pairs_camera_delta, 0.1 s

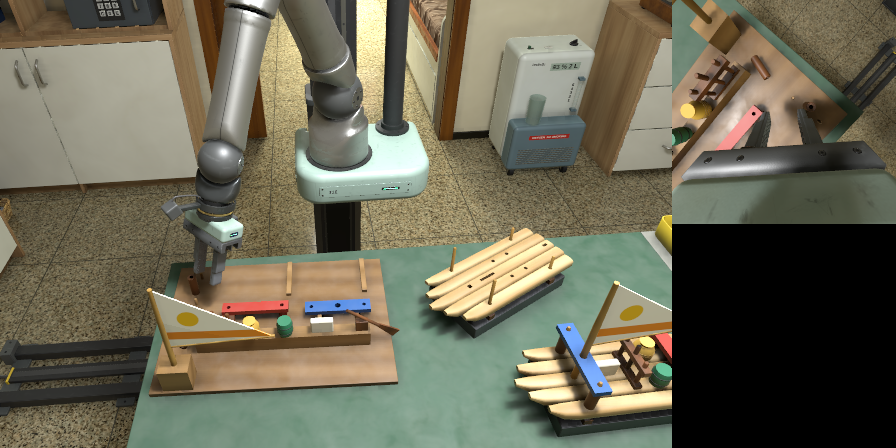R -241 91 982, -20 89 41, -75 -41 52, 38. Camera 780, -3 -77 -64

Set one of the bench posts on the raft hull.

position x=-4 y=-6 z=-4 rotation rx=-0.1 ry=-2.9 rz=-2.5
